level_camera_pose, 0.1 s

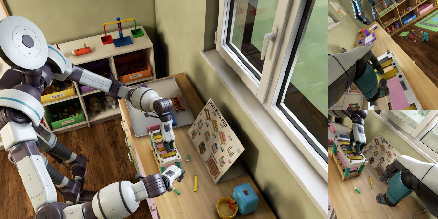R -16 1289 775, 9 99 12, 62 -15 77, 40, tips 22 28 153, 33 88 154, 9 88 154. L -51 1403 1071, -3 100 -8, -33 7 94, 6, tips 24 -38 134, 27 -74 136, 9 -55 78. Base. Camera 1564, -3 71 70, 100 5 0
R496822444509599512562485577040t500500500i500500500m500500500 L487851518497600492467507594006t500500500i500500500m500500500 B500500500

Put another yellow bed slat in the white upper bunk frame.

R496822443509599512562485577040 L487852518498599490467509594000t501493497i501507497
